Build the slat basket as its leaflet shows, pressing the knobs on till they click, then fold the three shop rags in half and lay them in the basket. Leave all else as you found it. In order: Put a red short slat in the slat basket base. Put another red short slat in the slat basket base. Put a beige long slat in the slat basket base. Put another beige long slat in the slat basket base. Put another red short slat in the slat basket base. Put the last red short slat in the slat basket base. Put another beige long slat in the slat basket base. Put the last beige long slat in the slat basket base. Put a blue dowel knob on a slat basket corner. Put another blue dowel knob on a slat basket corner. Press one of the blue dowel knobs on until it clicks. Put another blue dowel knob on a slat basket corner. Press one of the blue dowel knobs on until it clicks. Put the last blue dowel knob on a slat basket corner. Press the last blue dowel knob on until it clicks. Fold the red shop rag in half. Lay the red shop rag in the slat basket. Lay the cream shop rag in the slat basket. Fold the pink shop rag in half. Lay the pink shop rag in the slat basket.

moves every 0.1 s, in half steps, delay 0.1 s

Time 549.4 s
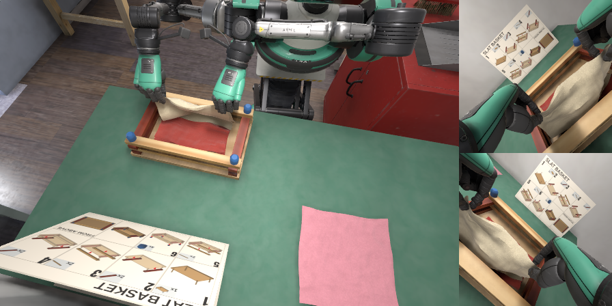C562 R455642373502600500494500400000t515537624i517551624m506545563r490543556l478542551e451630473 L502641362500600499540501592000t516462624i517450624m507455563r490457556l478458551e596583370

R502514501 L499510498e500514492
R501514498 L499514496
R498512493 L499512491
R497514491 L499514491e497520491
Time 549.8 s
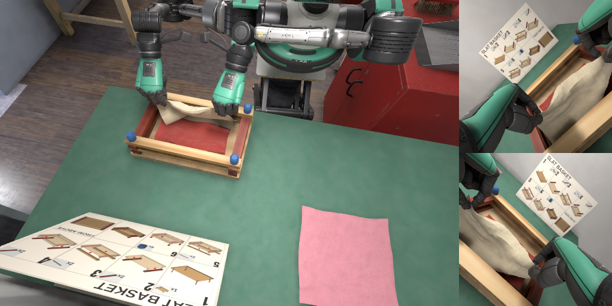C562 R455645373502600500494500400000t515537624i517551624m506545563r490543556l478542551e452631474 L501643362500600499540501592000t516462624i517450624m507455563r490457556l478458551e596586368

R497514489 L497512491e497524489
R497512489 L497514489e495524490
R498512487 L498512487e498516493
R498512487 L499514489e499510496
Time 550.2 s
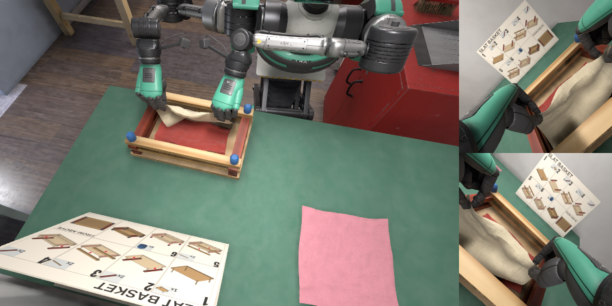C562 R455648371502600500494500400000t515537624i517551624m506545563r490543556l478542551e452630473 L501646359500600499540501592000t516462624i517450624m507455563r490457556l478458551e595590366

R498514487 L497512489e502512494
R498514487 L498514487e501522490
R496514486 L498514487e499524489
R496512486 L498514487e499526491
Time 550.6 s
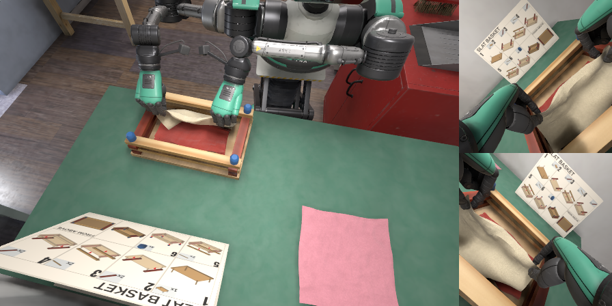C562 R454651368502600500494500400000t515537624i517551624m506545563r490543556l478542551e451629472 L500649357500600499540501592000t516462624i517450624m507455563r490457556l478458551e595593365

R498512487 L497512489498500499500
R497510489 L497510489
R498508493 L499508491
R497504495 L499506496
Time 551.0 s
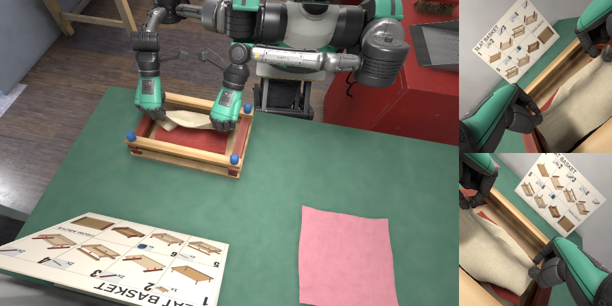C562 R453654365502600500494500400000t515537624i517551624m506545563r490543556l478542551e450629470 L500652354500600499540501592000t516462624i517450624m507455563r490457556l478458551e595597363

hold
L500500500
hold
R502500501
L500500500
hold
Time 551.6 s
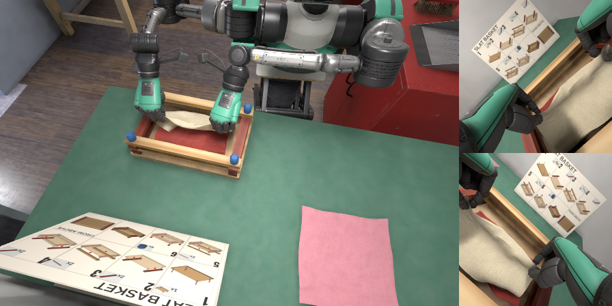C562 R453654364502600500494500400000t515537624i517551624m506545563r490543556l478542551e449628470 L500652354500600499540501592000t516462624i517450624m507455563r490457556l478458551e595598363

R499498498498500501500 L501500498
R499498496 L501500498498500501500e502516494
R498500493496500501500 L499502496495500503500e502522492
R497500489493500502500 L497504495493500502500e499516496
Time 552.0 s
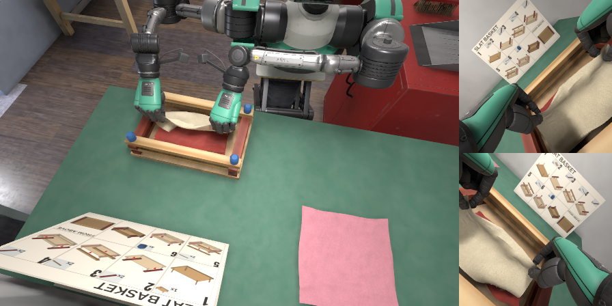C562 R453654364501600499494499400000t515537624i517551624m506545563r490543556l478542551e449628470 L500653353500600498540502592000t516462624i517450624m507455563r490457556l478458551e595599363

R496500486491500501500 L498506493491500501500
R498500487491500501500 L498508493491500501500
R496498484491500503500 L499504491491500503500
R498500485491500503500 L500504494491500503500e501512496
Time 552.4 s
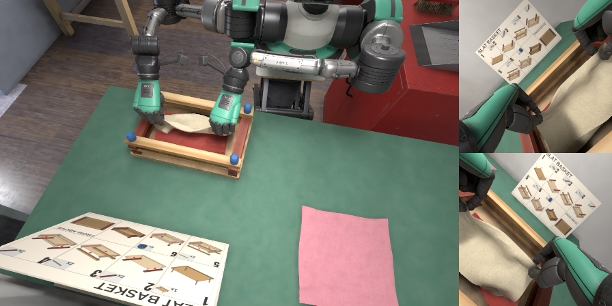C562 R452654361500600494494494400000t515537624i517551624m506545563r490543556l478542551e450629470 L499654352499600492540507592000t516462624i517450624m507455563r490457556l478458551e595601362

R498500487491500503500 L500506494491500501500
R498502487491500501500 L498508493491500501500e499522496
R497506489491500501500 L498510493491500501500e499522496
R497508491491500501500 L498510493491500503500e499522496
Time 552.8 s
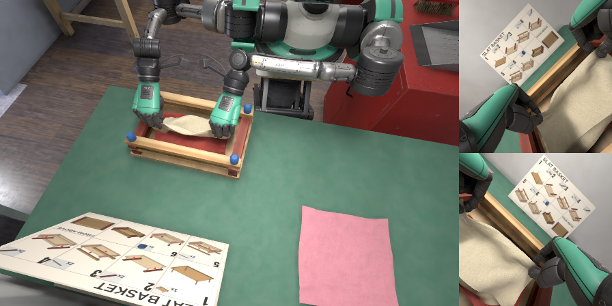C562 R452654358498599487494487401000t515537624i517551624m506545563r490543556l478542551e450629470 L499655350497599486540514591000t516463624i517450624m507455563r490457556l478458551e595604362

R499510491491500503500 L500512494491500503500e499520496
R499510491491500503500 L499510496491500501500e501520496
R498510493491500501500 L499510496491500501500e499520498
R500508494491500501500 L499508496491500501500e496518499
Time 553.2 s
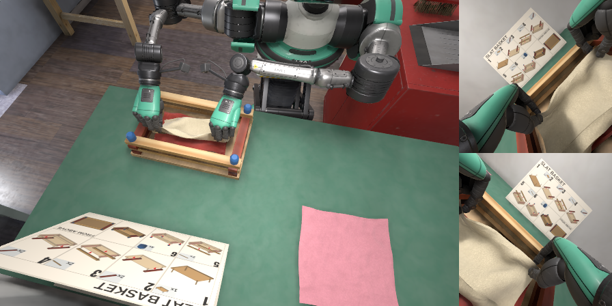C562 R451656355497598481494481402000t515537624i517551624m506545563r490543556l478542551e450629471 L498657348496598480539520590000t516463624i517450624m507455563r490457556l478458551e594608361

R499508496 L499508498e501518498
R501504498496500501500 L501504498498500501500e499520498
hold
R500500500
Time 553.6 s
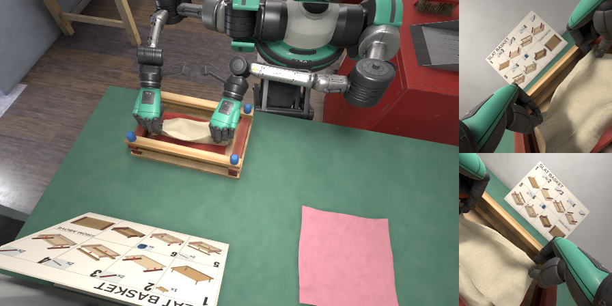C562 R451658354496597477495476403000t515537624i517551624m506545563r490543556l478542551e451630472 L498659347495597476539524589000t516463624i517450624m507455563r490457556l478458551e594612360

L500498500
hold
hold
R501496502502500501500 L499498502
R501494502 L501494502
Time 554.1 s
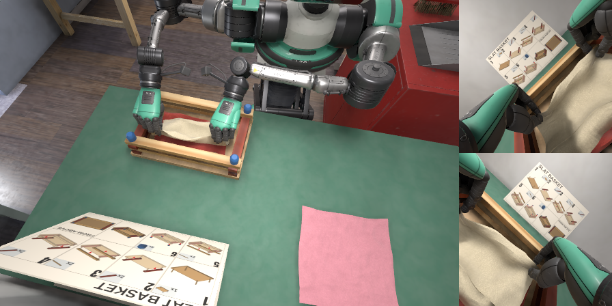C562 R451658354496597476495476403000t515537624i517551624m506545563r490543556l478542551e451630473 L498659347494597476539525589000t516463624i517450624m507455563r490457556l478458551e595612360

R503488505504500499500 L503488505502500499500
R501484509505500497500 L502482507504500499500
R501480511507500498500 L502480507507500498500
R501480511507500498500 L504480507507500498500
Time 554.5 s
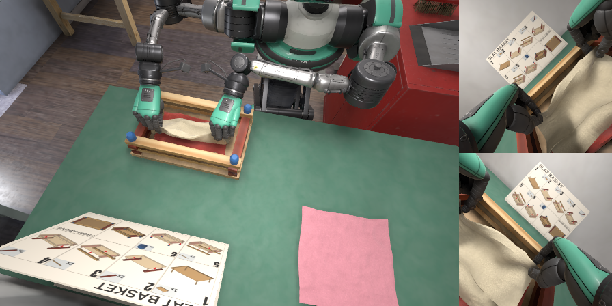C562 R451655356497598479494479402000t515537624i517551624m506545563r490543556l478542551e451630472 L498656348495597478539522589000t516463624i517450624m507455563r490457556l478458551e595612360

R501480509507500498500 L503478509507500498500
R501480509506500500500e498504493 L503480509507500498500
R501478509506500500500 L503478509507500498500
R503480511507500498500 L503480509507500498500
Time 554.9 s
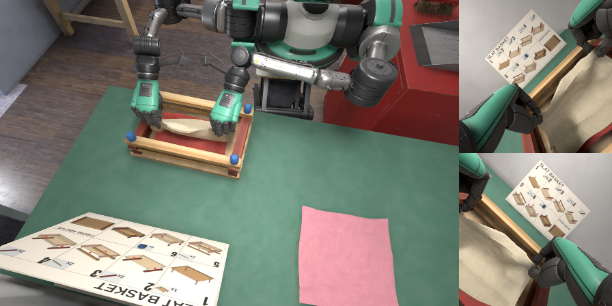C562 R451651358497599484494484401000t515537624i517551624m506545563r490543556l478542551e450629471 L499652350496598483540517590000t516463624i517450624m507455563r490457556l478458551e595611360

R503480511507500498500 L503480509506500500500e501482502
R502482513507500498500 L503482511506500500500e503476503
R502482513507500498500 L505480512507500498500e501474504
R502484513507500498500 L505482512507500496500e501476504
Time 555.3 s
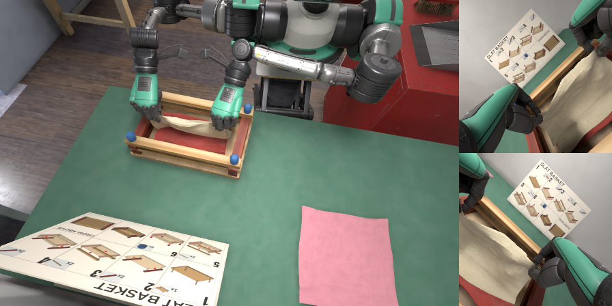C562 R452648360499599489494489401000t515537624i517551624m506545563r490543556l478542551e450629470 L500648353497599487540513591000t516463624i517450624m507455563r490457556l478458551e595607361

R502482513509500499500 L503482511507500498500e501476504
R504482514509500499500 L502482513509500499500e501478504
R504482514507500498500 L502480513509500499500e501482504
R504482514507500498500 L502480513507500498500e500478506
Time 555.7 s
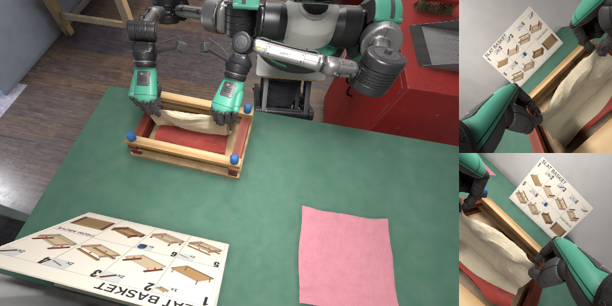C562 R452644363500600494494495400000t515537624i517551624m506545563r490543556l478542551e449629469 L500645355499600493540507591000t516462624i517450624m507455563r490457556l478458551e595603362

R504486514507500498500 L504486514505500497500e500478506
R504490514 L504492514504500499500e503480505
R504494514504500499500 L504496514504500499500e501484504
R504498516 L505498516e503482505
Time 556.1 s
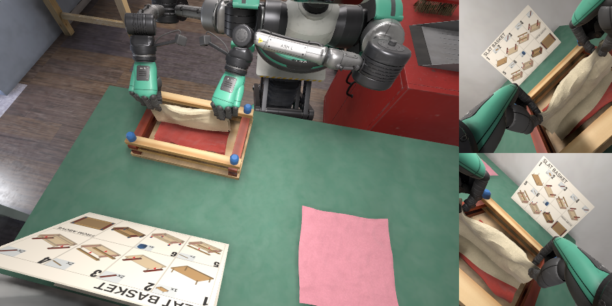C562 R453642366501600498494498400000t515537624i517551624m506545563r490543556l478542551e449628468 L501642358500600497540503592000t516462624i517450624m507455563r490457556l478458551e596598363

R504502514 L505502518e503482505
R504498514 L504498516502500501500e503482505
R504502516 L505504516e500484506
R504500514502500499500 L504502514e500484506
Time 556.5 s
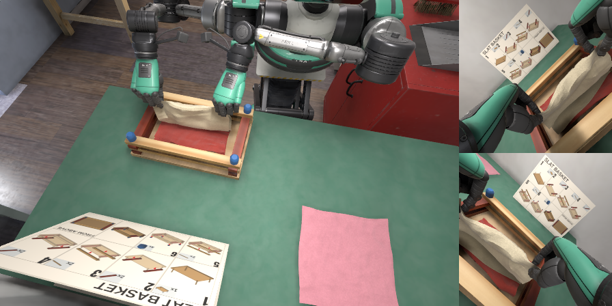C562 R454642370501600499494499400000t515537624i517551624m506545563r490543556l478542551e450629470 L502642362500600498540502592000t516462624i517450624m507455563r490457556l478458551e596595364

R503500509 L503502511e503486505
R502500507 L502500507e499496502
L501500504
hold
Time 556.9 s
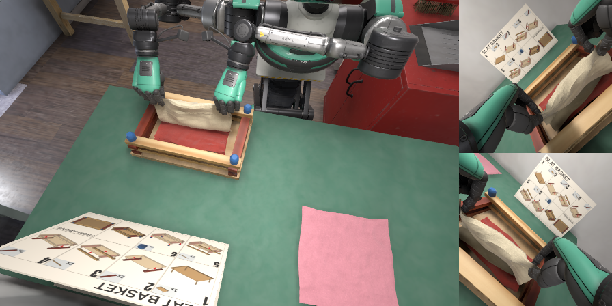C562 R454642371502600500494501400000t515537624i517551624m506545563r490543556l478542551e450629471 L502643364500600498540501592000t516462624i517450624m507455563r490457556l478458551e596592365

R500498500
hold
hold
hold
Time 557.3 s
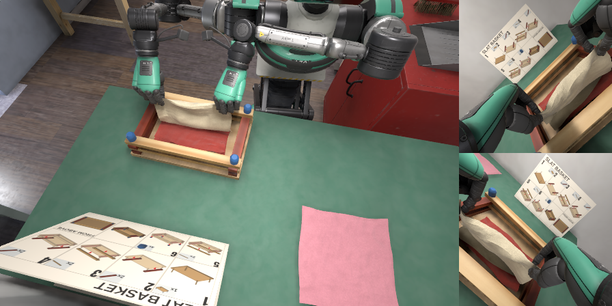C562 R454642371502600500494501400000t515537624i517551624m506545563r490543556l478542551e451630472 L502643364500600499540501592000t516462624i517450624m507455563r490457556l478458551e596593365

hold
L501500502
R501500502 L503500505
R501500504 L502500507502500499500
R502500507 L503500509
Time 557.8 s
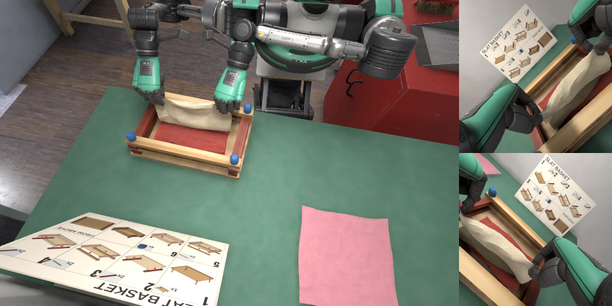C562 R455642372502600500494501400000t515537624i517551624m506545563r490543556l478542551e451630472 L503643364500600499540501592000t516462624i517450624m507455563r490457556l478458551e596593365

R502500507 L502502513504500499500
R502500507 L502504513
R503500505 L503506511504500499500
R503502505 L501508509504500499500
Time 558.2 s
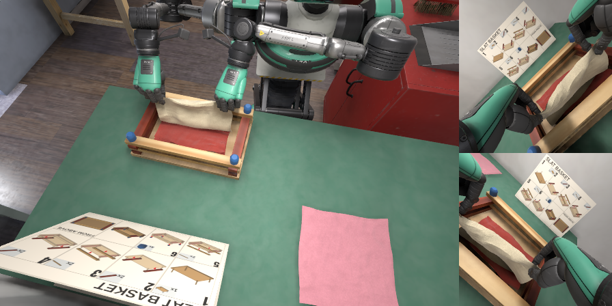C562 R455642373502600500494501400000t515537624i517551624m506545563r490543556l478542551e451630473 L503644367500600501540499592000t516462624i517450624m507455563r490457556l478458551e596593365

R501506502502500501500 L501510504504500499500
R500508500504500499500 L499512502505500497500
R501508498 L500512500505500497500
R501506498502500499500 L500512500504500499500
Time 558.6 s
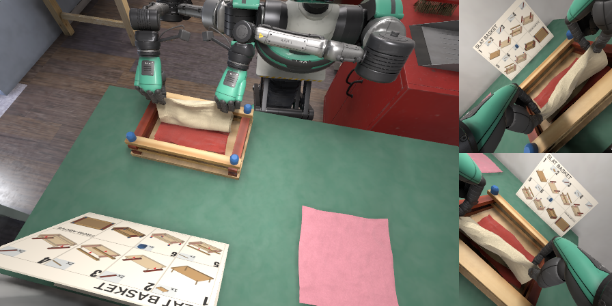C562 R455644373502600502494502400000t515537624i517551624m506545563r490543556l478542551e451630473 L503646368502600505540495592000t516462624i517450624m507455563r490457556l478458551e596594364

R500504500 L501508498504500499500
R500502500 L501504498
L500502500
R500500500
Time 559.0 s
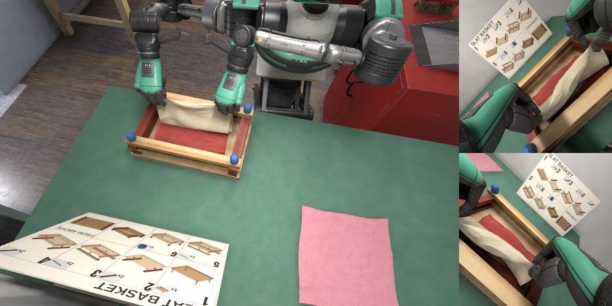C562 R455645373502600503494503400000t515537624i517551624m506545563r490543556l478542551e451630473 L503648368502600507540492591000t516462624i517450624m507455563r490457556l478458551e595596364

hold
hold
R501500498502500501500 L501500498
R499502496 L499502496502500501500
R499506491 L499504491504500499500
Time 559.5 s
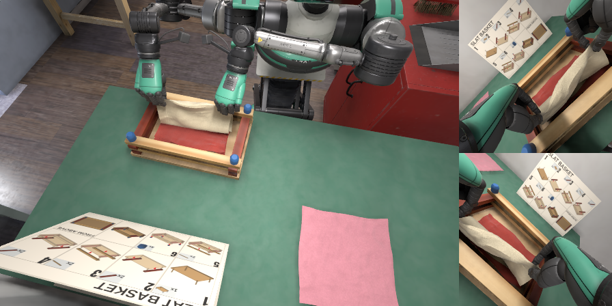C562 R455645373502600504494504400000t515537624i517551624m506545563r490543556l478542551e451629473 L503648368502600507540492591000t516462624i517450624m507455563r490457556l478458551e595596364

R497508489 L499506489504500499500
R497508489 L499506489504500499500
R497510489502500499500 L497508489504500499500
R498510487 L495508488504500499500
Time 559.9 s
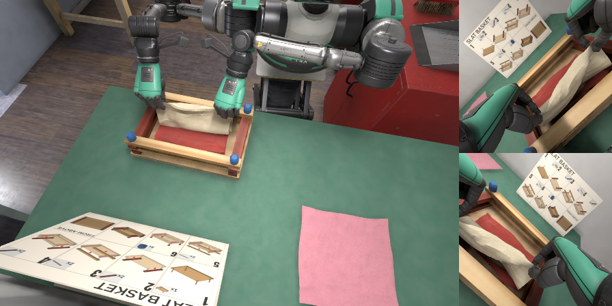C562 R454647371502600504494504400000t515537624i517551624m506545563r490543556l478542551e450629471 L503649366503599511540489591000t516462624i517450624m507455563r490457556l478458551e596597363

R496510484 L496508486505500497500
R496510486 L498508487505500497500
R496510486 L498508487504500499500
R498510487 L498510487506500500500
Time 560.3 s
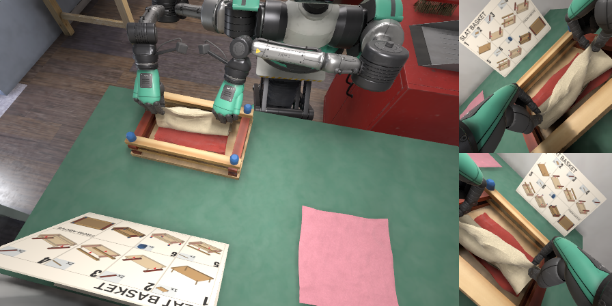C562 R454649368503600505494505400000t515537624i517551624m506545563r490543556l478542551e449627469 L502651363504599514540485591000t515462624i517450624m507455563r490457556l478458551e595599363

R498510487 L498510487
R497512489 L498508487504500499500
R497512489 L496508486504500499500
R497510489 L496508486504500499500e498500501
